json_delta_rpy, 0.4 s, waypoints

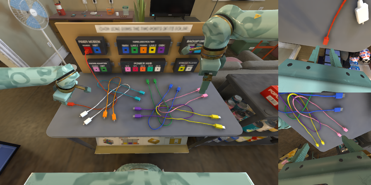R 457 -276 179, -8 -19 -98, 93 -35 -1, 110. L 446 385 54, 4 51 -86, -100 9 0, 34. Base. Head 0 51. Camera 153 0 479, 63 0 -78, 0 -100 0

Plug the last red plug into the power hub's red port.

{"right": {"position": {"x": -0.1, "y": 0.1, "z": 0.0}}, "left": {"position": {"x": -0.3, "y": 2.1, "z": -36.1}, "rotation": {"roll": -0.3, "pitch": -0.2, "yaw": -0.4}}, "base": {"forward": 0.1, "left": 0.0, "turn_left": 0.0}, "head": {"pan": 0.1, "tilt": 0.0}}
